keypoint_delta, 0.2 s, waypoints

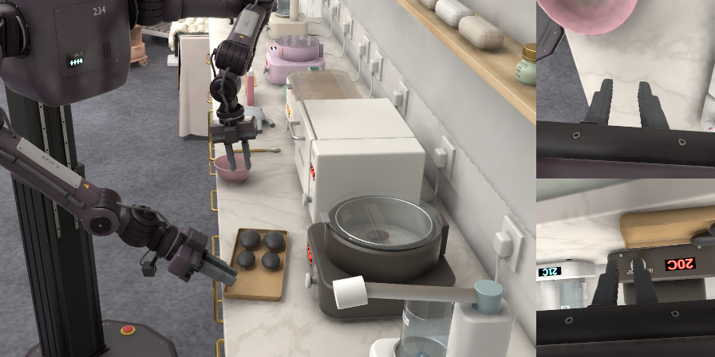R -66 808 1148, 86 51 -8, 9 0 100, 15. L -59 772 1586, 17 98 -6, 98 -18 -12, 28. Camera 865, 1 45 89, 100 -1 0

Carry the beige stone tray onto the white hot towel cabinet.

R500500500501498500501499501 L506500477501499496504499511
